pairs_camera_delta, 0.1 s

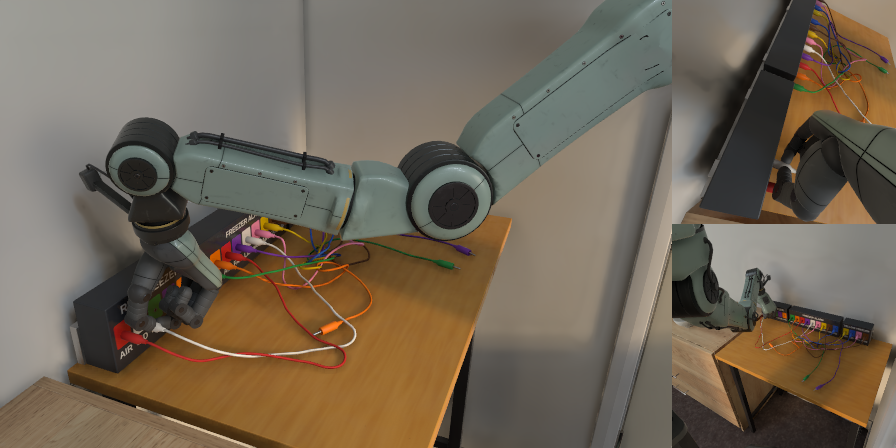R -244 146 767, -37 92 10, 54 12 84, 0, tips 22 44 129, 25 66 131, 8 54 76, -13 52 68. Camera 494, 0 -91 -41

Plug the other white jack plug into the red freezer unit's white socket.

position x=-8 y=-1 z=+4 rotation rx=-0.1 ry=+0.1 rz=+0.0 thumb thumb_x=+4 thumb_y=+24 thumb_z=-15 index index_x=+5 index_y=-23 index_z=-16 middle middle_x=+0 middle_y=+0 middle_z=+0 ring ring_x=+0 ring_y=+0 ring_z=+0
